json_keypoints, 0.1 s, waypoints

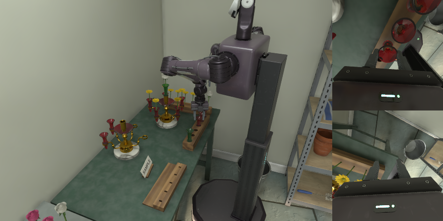R 373 -447 191, 0 0 -100, -78 -62 0, 44. L 295 -60 114, 0 1 -100, -83 -56 0, 46. Base. Camera -299 1187 984, 49 -71 -51, -83 -56 -3
{"right": {"points": [373.3, -446.8, 310.7, 398.1, -426.7, 190.7, 348.0, -466.7, 190.8]}, "left": {"points": [295.3, -61.1, 233.9, 267.6, -78.7, 113.8, 322.3, -42.0, 113.9]}, "base": [0.0, 0.0, 0.000]}

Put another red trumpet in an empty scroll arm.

{"right": {"points": [374.1, -446.2, 311.3, 398.8, -426.1, 191.2, 348.7, -466.1, 191.3]}, "left": {"points": [294.9, -60.9, 235.9, 268.7, -78.0, 115.8, 321.1, -42.8, 116.0]}, "base": [-0.1, 0.0, 0.000]}
